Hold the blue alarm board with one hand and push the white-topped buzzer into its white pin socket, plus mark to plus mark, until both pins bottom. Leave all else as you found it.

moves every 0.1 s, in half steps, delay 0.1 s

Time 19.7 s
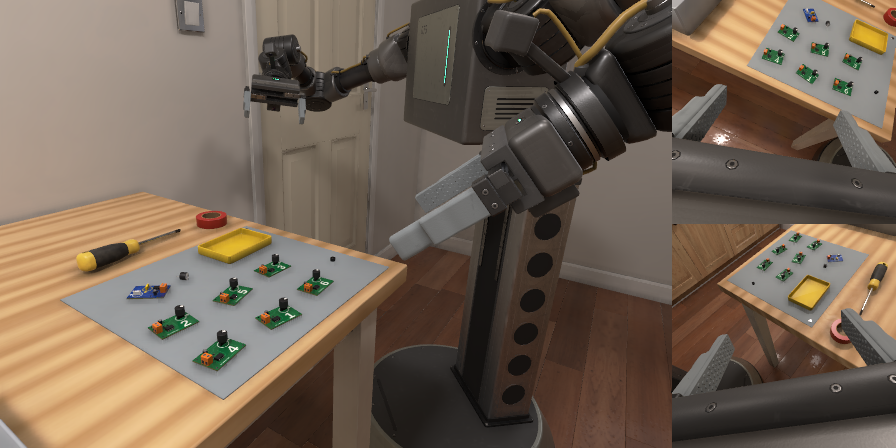C521 R468528486509548413402488483110e487520597 L517534336427563527534500594110e616450336

hold
R500504500 L500504500
R500514500e500514500 L500514500e500514500
R500528500e500528500 L500528500e502528501
R500542500e500542500 L500540500e500542500
R500550500e503548500 L500550500e498548496
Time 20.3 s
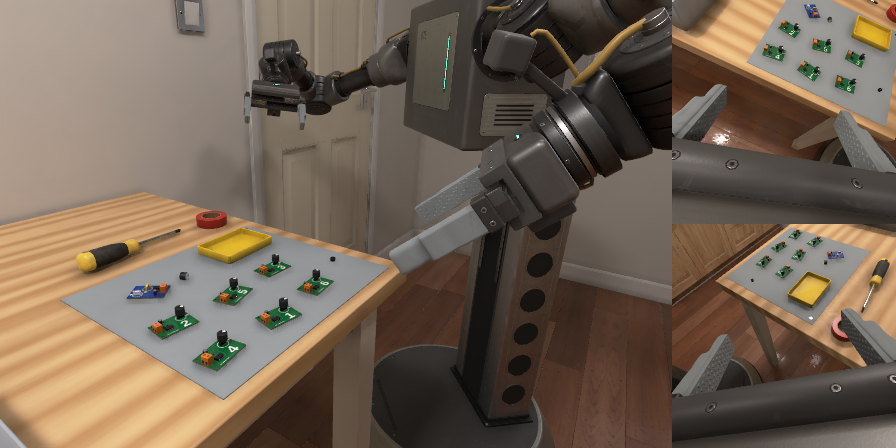C521 R468533486509548413402488483110e487525597 L518540336427563527534500594110e616455335

R500552500e504548501 L500552500e497546495
R500544500e502542501 L500544500e498542499
R500538500e499540502 L500538500e502540501
R502540501e500542500 L500540500e502542501
R502542501e500544500 L499542502e500544500
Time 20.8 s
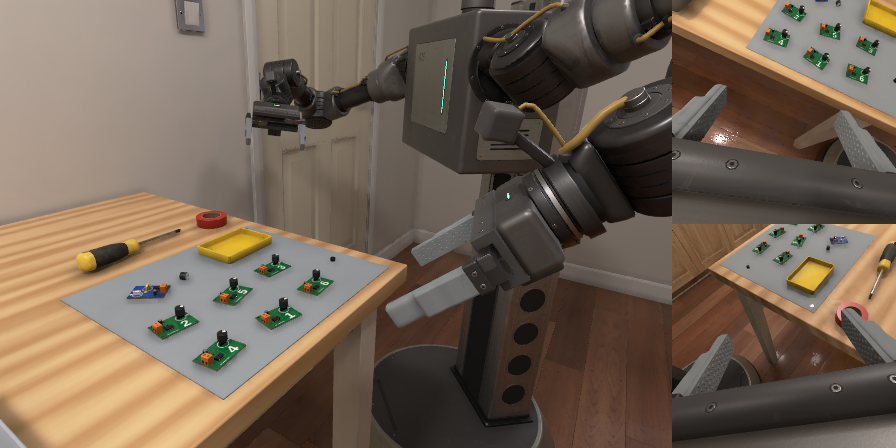C521 R468544486509548413402488483110e488534597 L518550336427563527534500594110e615464335

R500546500e500544500 L500546500e498544499
R498544499e500542500 L500544500e500542500
R500542500e500542500 L500542500e502542501
R500540500e500542500 L500540500e502542501
R502540501e500542500 L502540501e502542501
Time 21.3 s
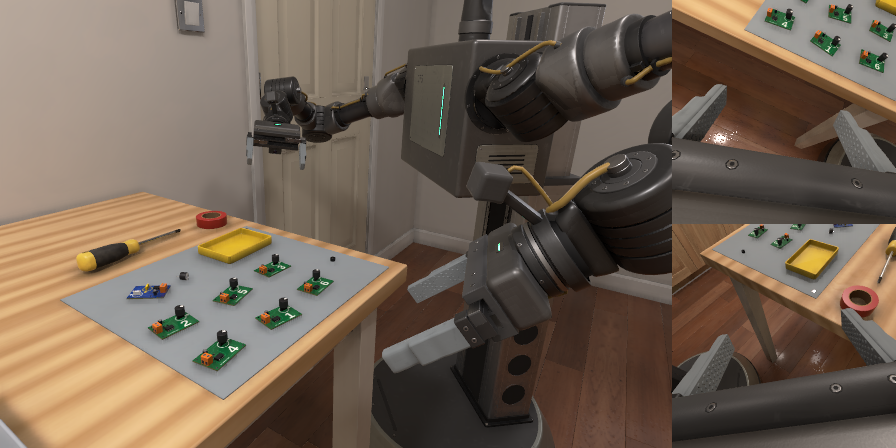C521 R468556486509548413402488483110e488547597 L517563336427563527534500594110e615477335

R500540500e500540500 L500540500e502540501
R500534500e497538500 L500532500e502536504
R499520502e496526499 L500520500e503526505
hold
hold
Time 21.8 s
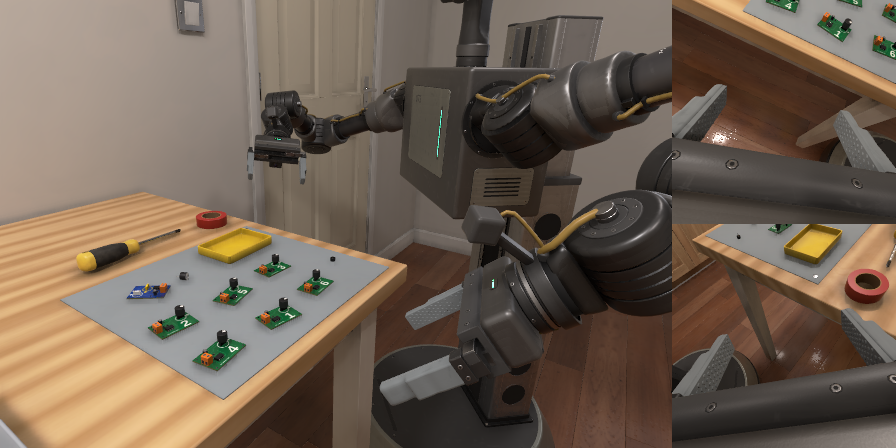C521 R468563486509548413402488483110e487554597 L517570336427563527534500594110e616485336

hold
hold
hold
R495502485500500500460 L491498508500498500460
R488500468501502498460 L479496519500498500460
R479500442500502497460 L456496536502496501460
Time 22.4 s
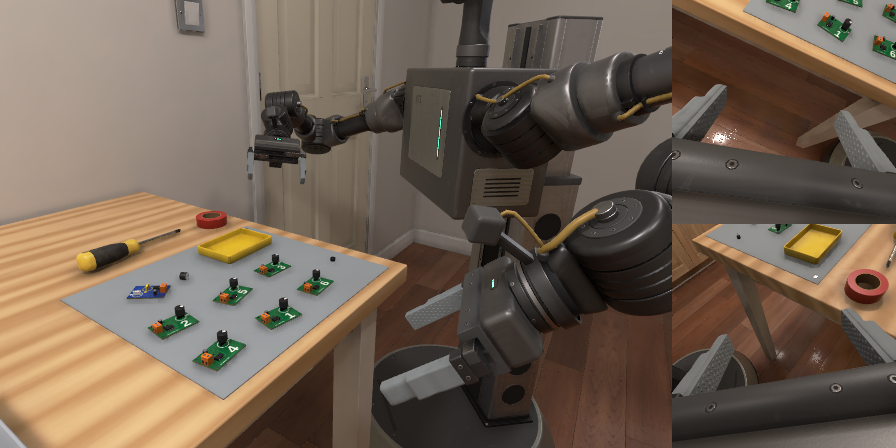C521 R467563484509548413402488483109e485555594 L516569337427563526533500594110e615485335

R469502423500504497462 L435498550500494503460
R465502406501504496500 L418498564500492503460
R462500401501504496500 L413500570500490503460
R460500396500504494500 L410500573500490503462
R459500398500504494500 L410500573500490503500
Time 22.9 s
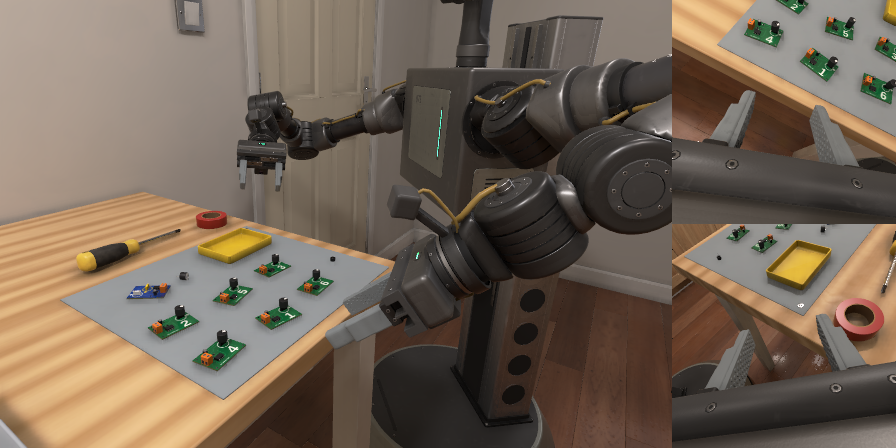C521 R459563463508548413401491486064e474555572 L498569352424562521527500596043e602495326

R460500396501506496500 L409500574500490503500
R462500398500506497500 L410500573500490503500
R462500398500506497500 L411500571500490503500
R462502401501504496500 L413500567500488503500
R458500399501504496500 L410498570500488503500e320654524
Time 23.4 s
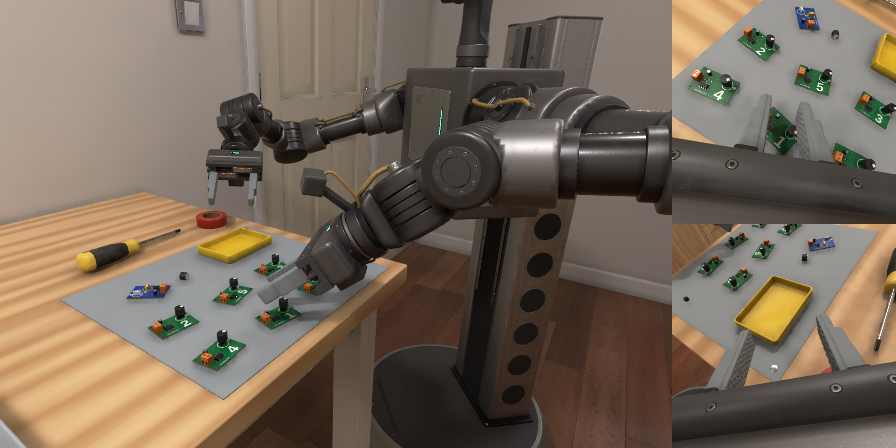C521 R449563436507548413401496489064e467551546 L475569370421560515519500598027e572532318

R459500401500506497500 L409498572500490503500e319592544
R462500403500506497500 L407498576499490502500e325538552
R466500412500506497500 L413500573499490502500e348500553
R473500431500504497500 L426504560499492502500e387480542
R480498453 L444514546499494502500e423480534
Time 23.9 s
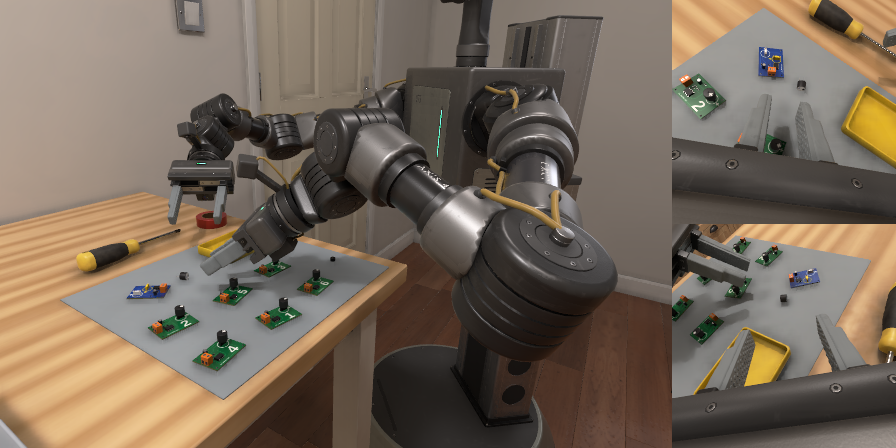C521 R441564414507548413400499492064e466544526 L454569387419558509511500599027e538543328

R490498475 L467516529e458492521
R497498492500502500500 L485516514500498500500
L497510503
hold
hold
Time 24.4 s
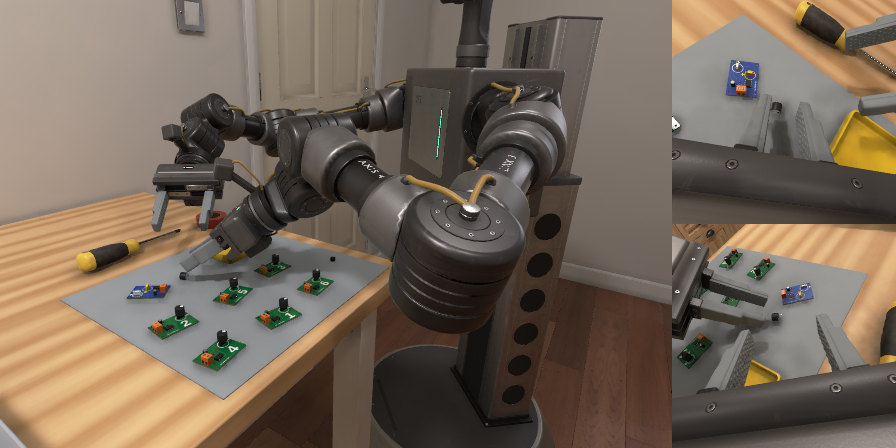C521 R438564408506548413400500493064e467541519 L446572393418557506508500600027e527542333

hold
L494508498500500497500
L488516495498500496500
L484522494500500494500
L485522495
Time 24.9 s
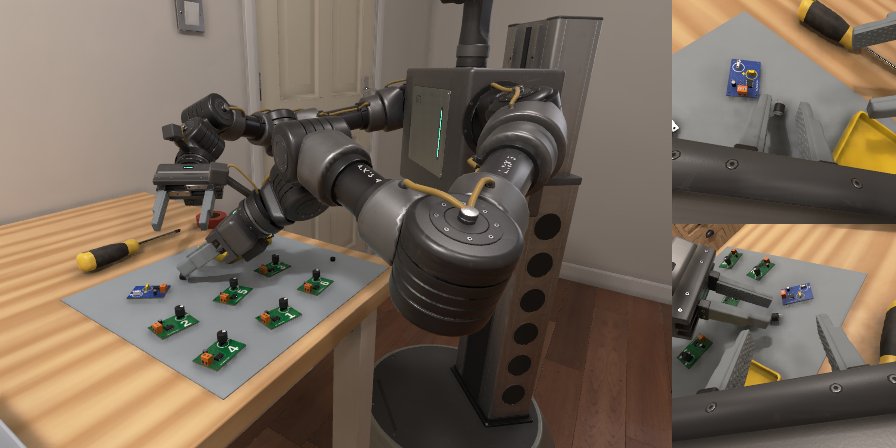C521 R438564408506548413400500493064e467541519 L444574393419559506508501600027e527543333

L493516496
L498510499
hold
hold
L502500501498500499474
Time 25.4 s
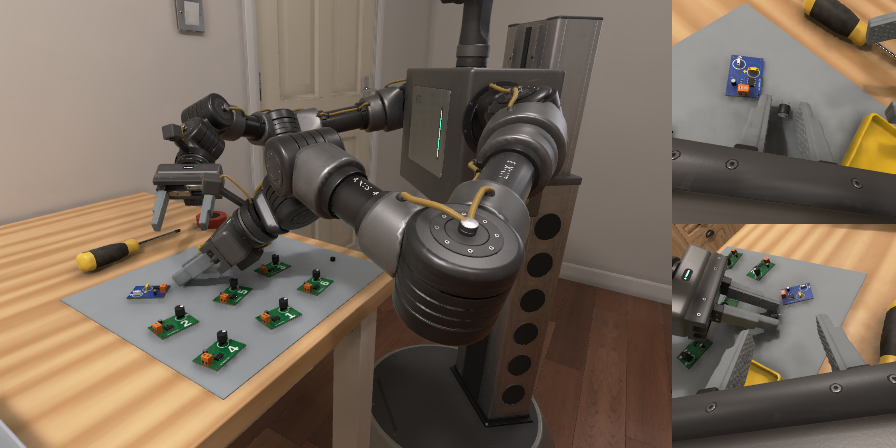C521 R438564408506548413400500493064e467541519 L443577392420560506507500600026e527545334

hold
hold
hold
hold
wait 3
L500492500
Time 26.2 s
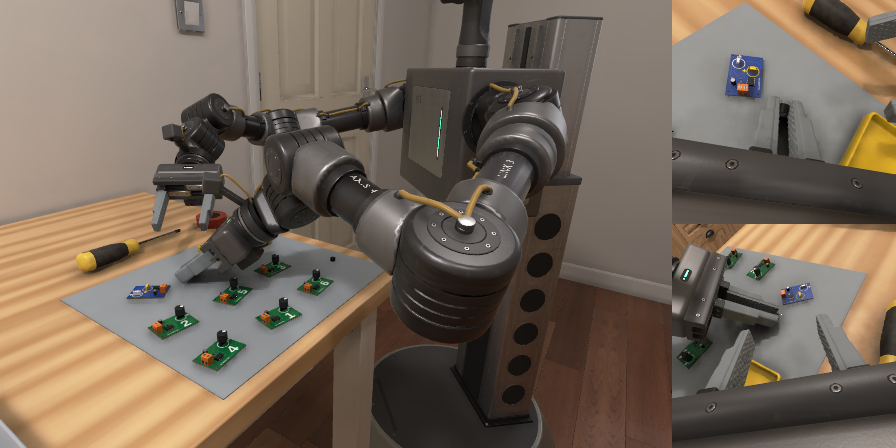C521 R438564408506548413400500493064e467541519 L443577392420560506507501600011e527545334

L500482500501498498500
L498470499505496497500
L497462497508492494500e479454500
L495464493513486488500e473440503
L494474492517480483500e471436506
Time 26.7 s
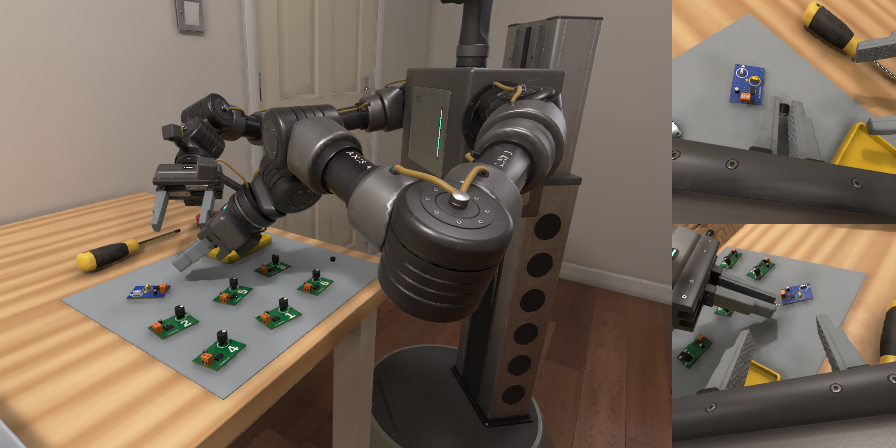C521 R438564408506548413400500493064e467541519 L443570391423563505502494600011e523536334

L494484489520476480500e475434507
L494492489523474480500e482434506
Re500500500 L494494489524474478500e486438507
L494498489524476478500e489446506
L494496489524476478500e491448508
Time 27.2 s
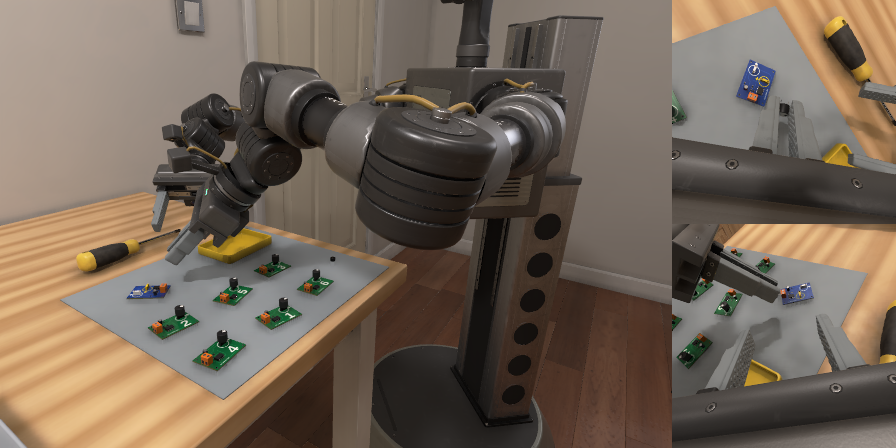C521 R438564408506548413400500493064e467541519 L441568389433574503480478596011e519524336

L495498490524474478500e492450509
L495498490524474478500e495448509
L495498490524474478500e498450509
L494496489524474478500e494462510
R500500497 L494498492524476478500e491480511
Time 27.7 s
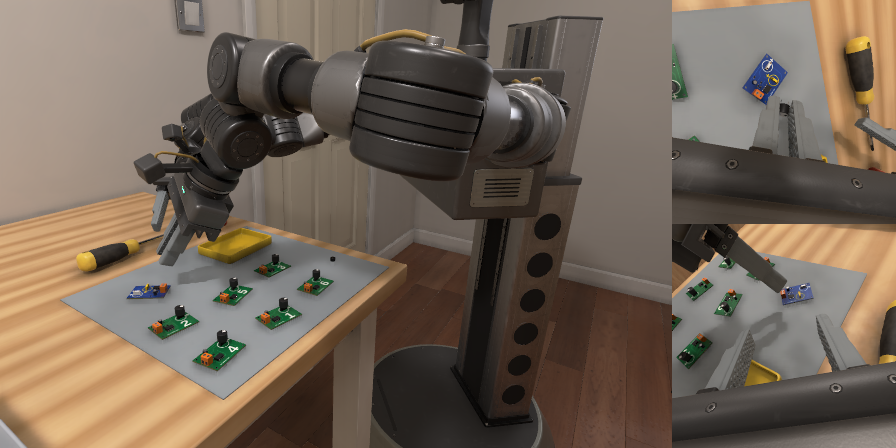C521 R438564408506548413400500493064e467541519 L439567386449586507451464580011e517509338

R498502487 L494498492524476478500e488492511
R495506475 L494498492524474478500e492486509
R493508454 L494496492523474480500e494478510
R490512435 L494496492523474480500e492476512
R489516424 L494496492524476478500e492478512
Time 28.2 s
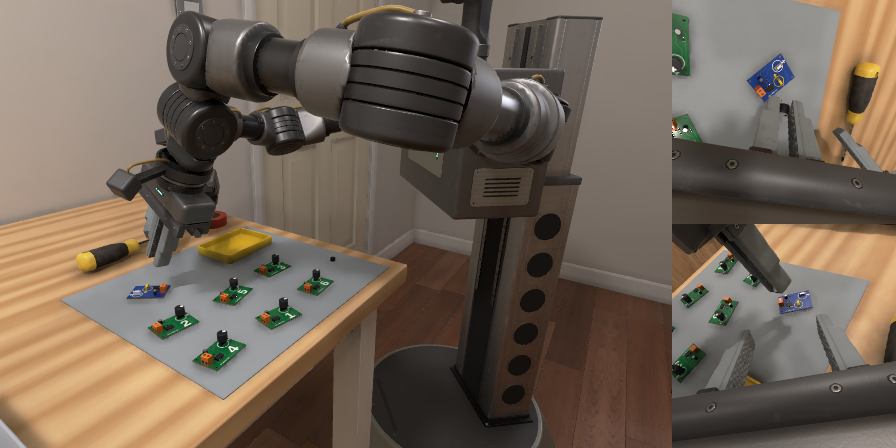C521 R437565399506548413400501493064e469537509 L438567384463591516429461558011e515505341

R489520424 L494496492524476478500
R491526437 L494496492524474478500
R491524458e549470416 L494496492524474478500
R493518481 L492496493523474480500e489492512
R495512493 L493494496523474480500e487488515
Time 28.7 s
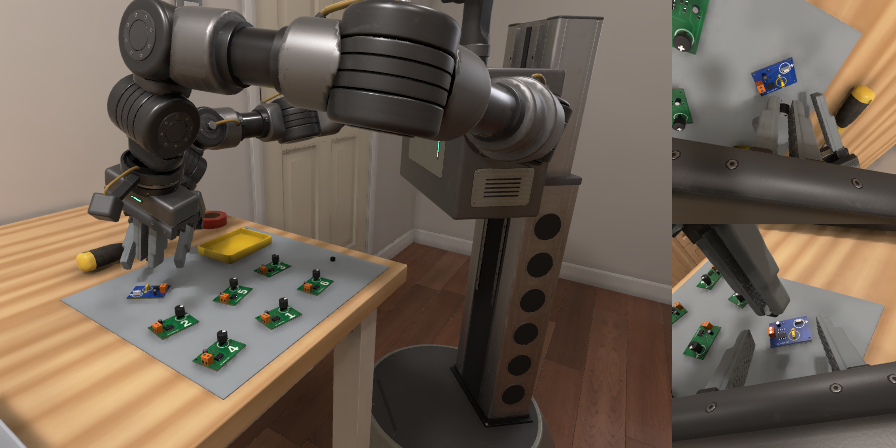C521 R434571385506548413400500493064e480529486 L436566382476592529411466532011e512503344

L493492496523476480500e487492515
L492494493524474478500e486494517
L491496492526474480500e487494515
L492494493524474478500
L492494493524474478500
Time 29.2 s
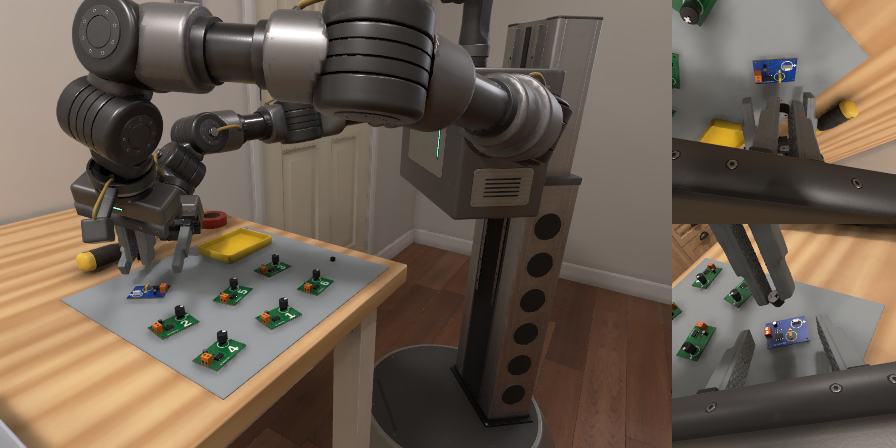C521 R434572385506548413400500493064e481529485 L434564380484588544402480505011e508501349

L491494495523476480500e484498518
L491494495523476480500e484498518
L491492495521478481500e486498517
L494494495517482486500
L495496496511488491500
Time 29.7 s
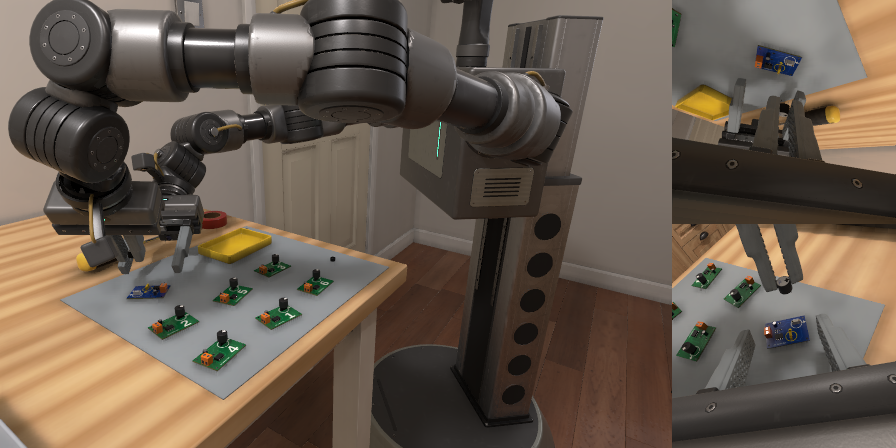C521 R434572385506548413400500493064e481529485 L432563379488581558402498483011e504501353

hold
L500500500501498498500
L502500501
hold
hold
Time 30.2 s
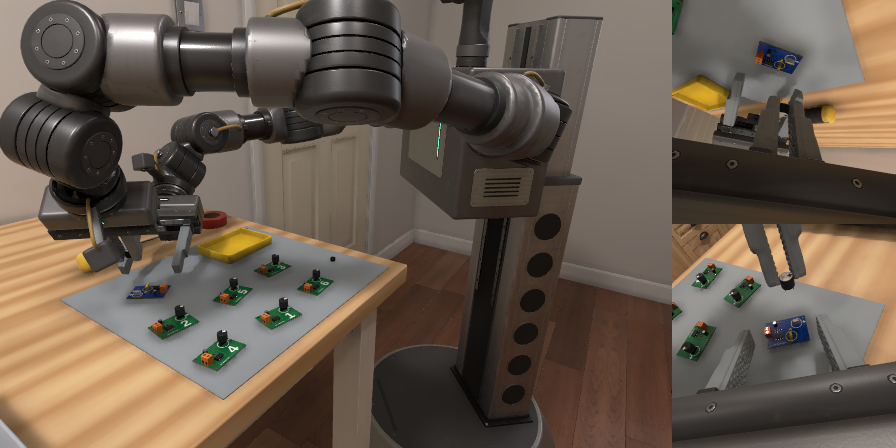C521 R434572385506548413400500493064e481529485 L431563379488580559402500480011e503501354

R501506493499502502500e495510509
R501514487e496514507
R500522484e502516504
R502522486500498500500e503512500
R505518491e502510501
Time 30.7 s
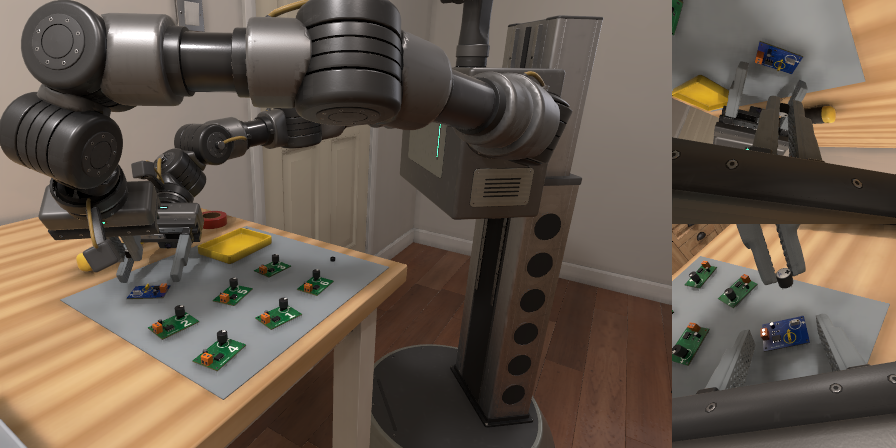C521 R434576383505548413400500494064e481532486 L431563379488580559402500480011e503502354

R503510497
hold
hold
hold
R500500500500500500460
R500500500500500500460
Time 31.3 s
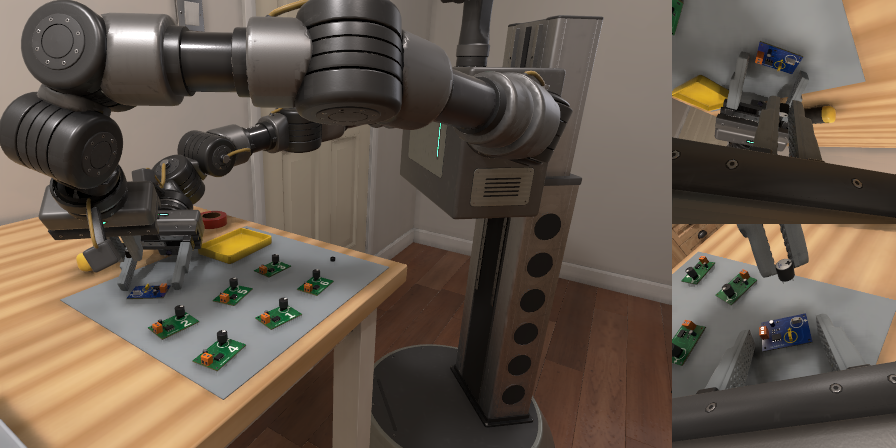C521 R435577382506548412400500493064e481532485 L431563379488580559402500480011e503501354

R500500500500500500460
R499500502500502500460
R499500502500500500490
R500500503500500500490
R503500500500500500490
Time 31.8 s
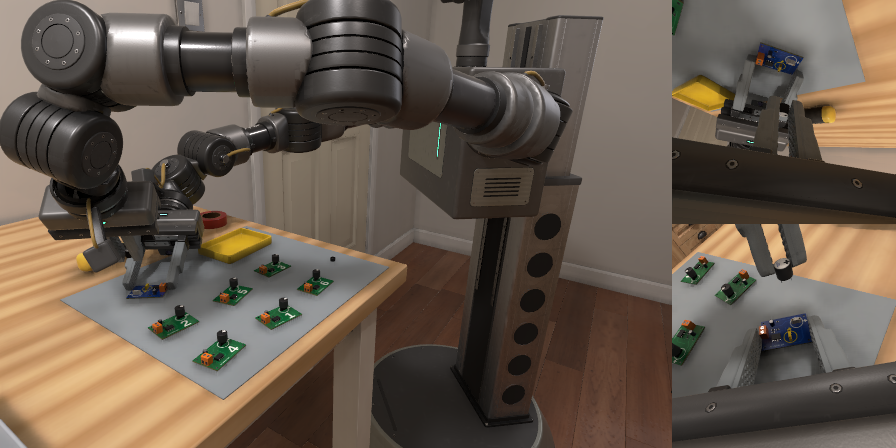C521 R435577382506548412400500493049e481532486 L431563379488580559402500480011e503501354

hold
hold
R500500500
hold
hold
L500512500
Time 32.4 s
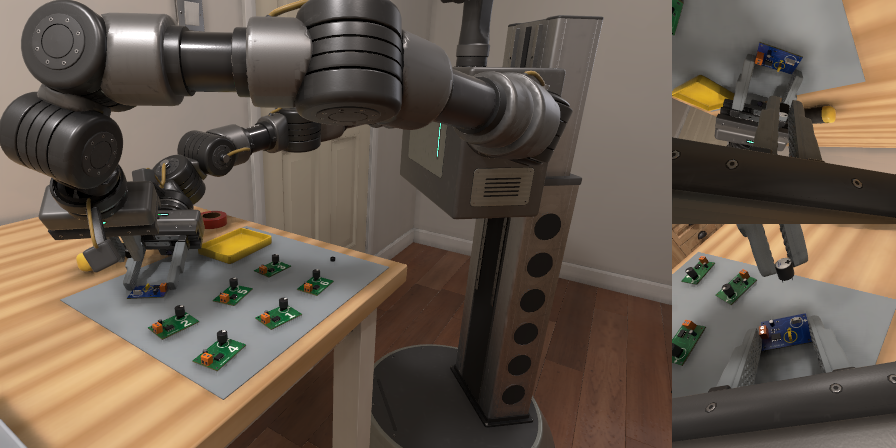C521 R435577382506548412400500494049e481532486 L432563379488580559402500480011e503501354

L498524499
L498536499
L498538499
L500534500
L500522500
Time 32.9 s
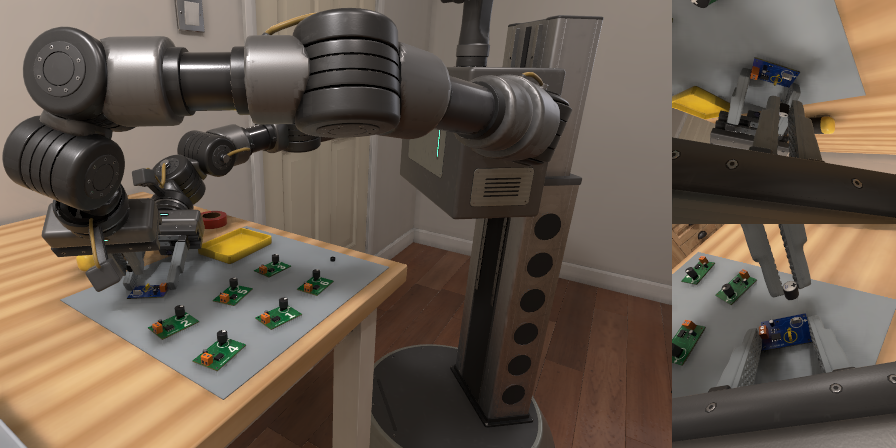C521 R435577382506548412400500494049e481532486 L431569378488580559402500480011e503505353

L500510500
hold
hold
hold
L500504503490504494500
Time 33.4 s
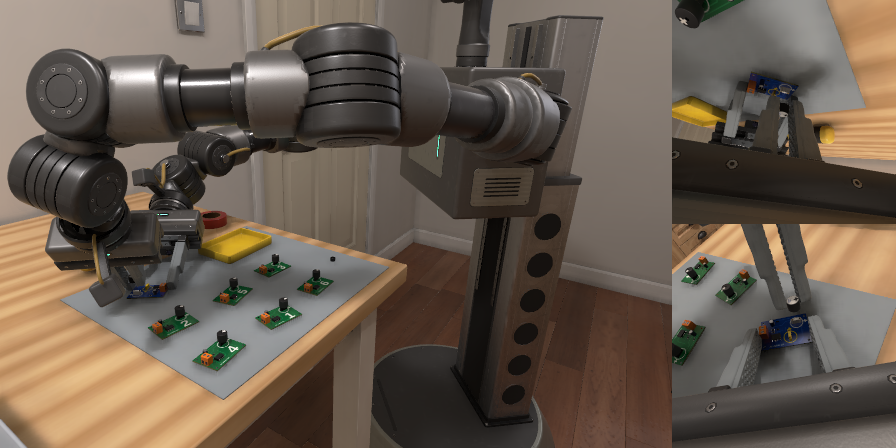C521 R435577382506548412400500494049e481532486 L431572378488580559402500480011e503507352

L500508503479504490500
L499506504481504491500
L502504501490502496500
hold
hold
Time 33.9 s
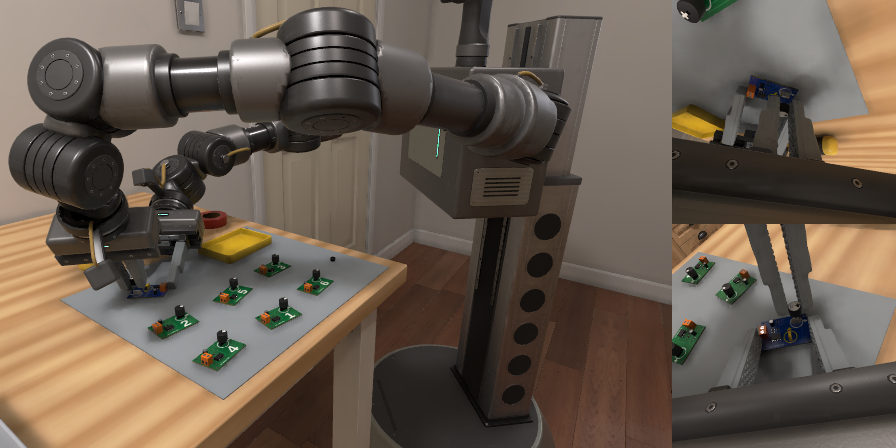C521 R435577382506548412400500494049e481532486 L431574379494586550402503482011e499504358

hold
hold
hold
L500502500
L500504500
L500506500
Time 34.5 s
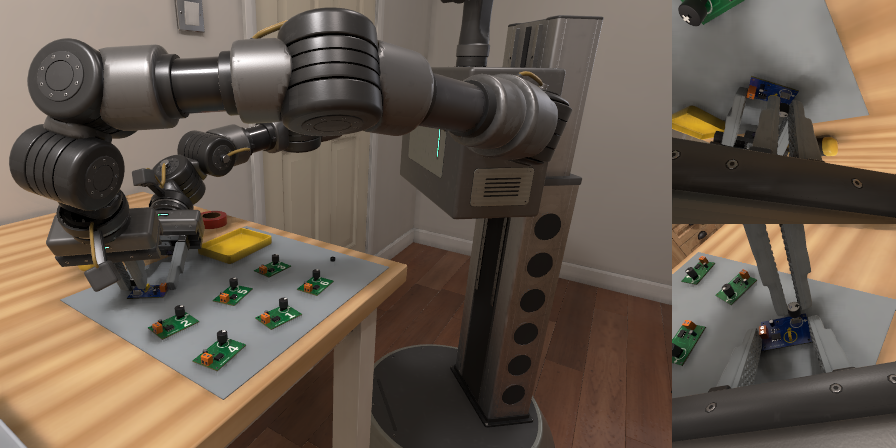C521 R435577382506548412400500494049e481532486 L431574379494586550402503482011e499505358

L500504500
hold
L500502500
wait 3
L500504500
L500506500
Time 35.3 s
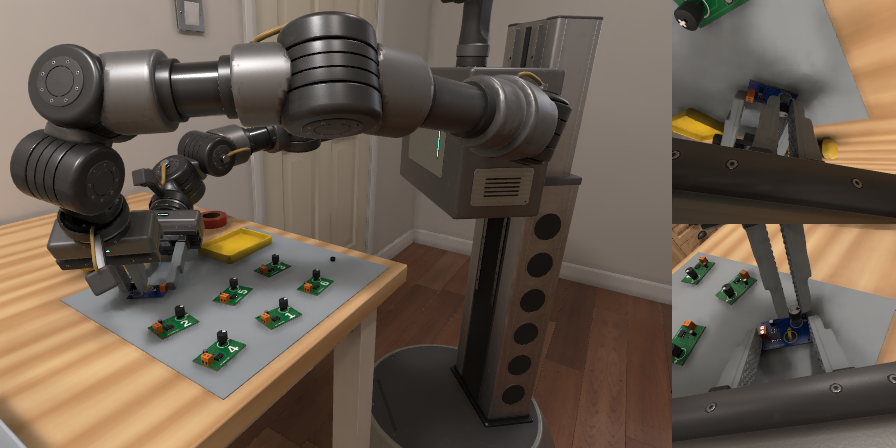C521 R435577382506548412400500494049e481532486 L431575379494586550402503482011e499505358

L500508500498500499500
L500510500
L500512500
hold
L500510500500500497500
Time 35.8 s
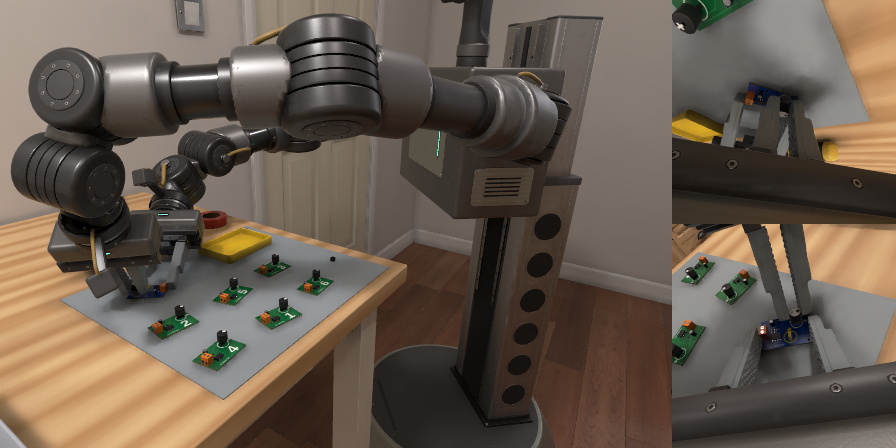C521 R435577382505548412400500494049e481532486 L432576379494586550402503482011e499506358

R500500500
hold
hold
L500506500500500500510
L502506501500500500507
hold
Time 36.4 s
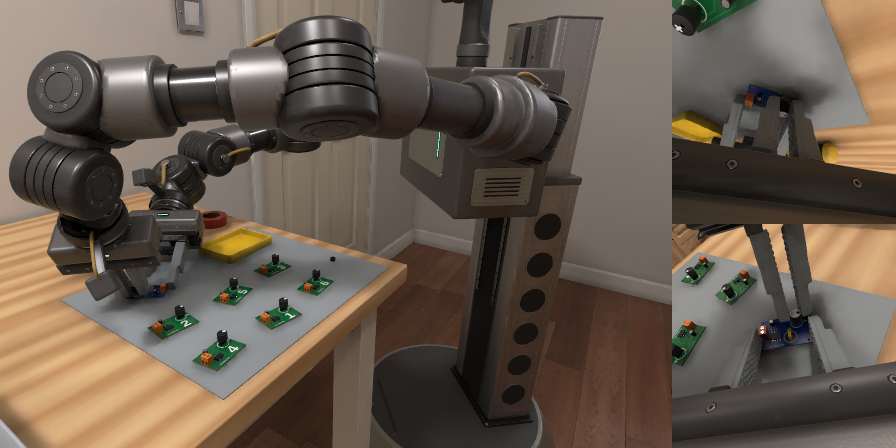C521 R435577382506548412400500494049e481532486 L432576379494586551402504482011e498506359

hold
hold
L500498500
hold
hold
hold
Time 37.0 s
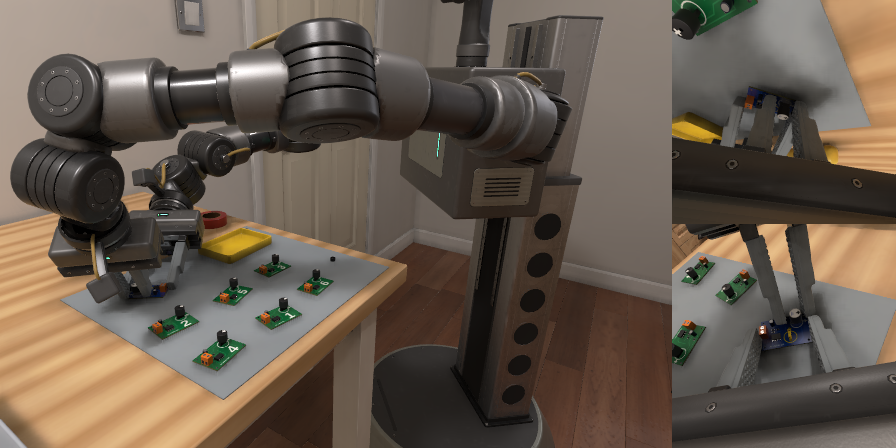C521 R435577382506548412400500494049e481532486 L432577379495586551402504482018e498506359

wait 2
R500500500500500500511 L500496500
L500492500
L500484497
L501476496
L502458489
L501442480
